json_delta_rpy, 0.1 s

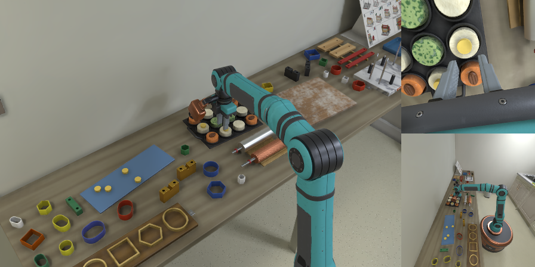R 613 -433 70, 0 0 -100, -88 47 0, 31. Camera 79 742 1181, 35 -65 -67, -88 -48 0

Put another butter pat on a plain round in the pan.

{"arm": {"position": {"x": 8.8, "y": 22.3, "z": 2.3}}}
